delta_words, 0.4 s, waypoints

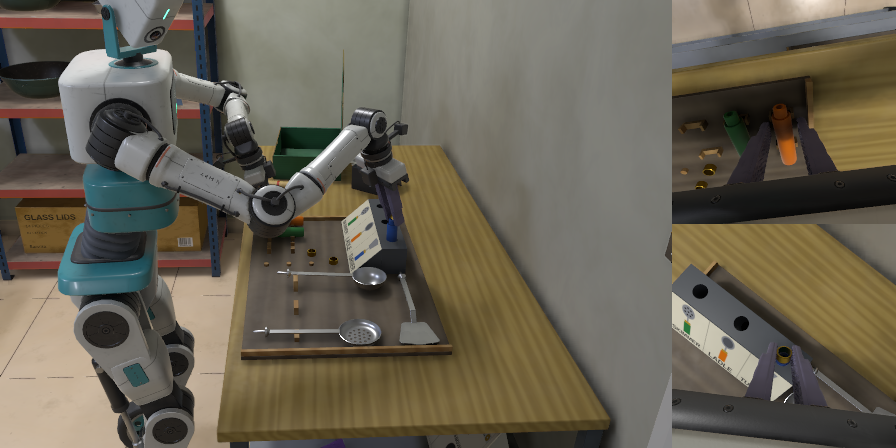R 153 659 1353, 29 94 19, 56 0 -83, 21. L -140 761 1533, 34 94 2, -7 0 100, 39. Base. Camera 794, 1 45 89, 100 -2 0

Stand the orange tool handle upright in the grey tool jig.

R right 0 tipleft 1 open 15 L left 1 tipaway 0 close 39 B500500500
